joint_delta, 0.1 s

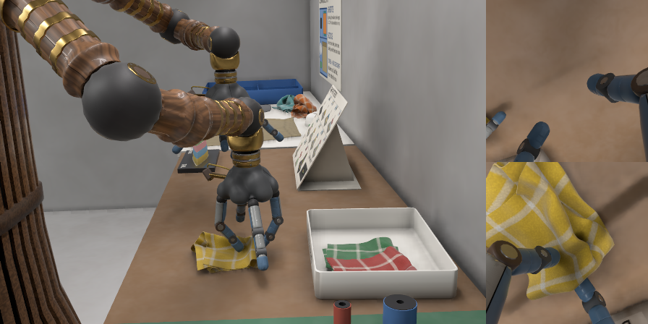R joints 42 57 -112 105 51 -80 61, 533 -81 36, 1 1 -100, 98 21 1, 28, tips 0 -25 179, 136 0 166, 0 23 177, -139 0 164. L joints 66 69 -112 130 60 -87 -2, 470 235 174, 0 0 -100, -34 94 0, 70, tips 0 45 179, 144 0 159, 0 -45 179, -146 0 158. Torso joints 494. Base. Camera 589 -1220 522, -5 97 -26, 100 5 -4

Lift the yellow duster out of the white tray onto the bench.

R498500502499501499499518t500492500i510500491m500510501r493500494 L500500500500500500500501t500500500i503500497m500501500r501500500 B500500500
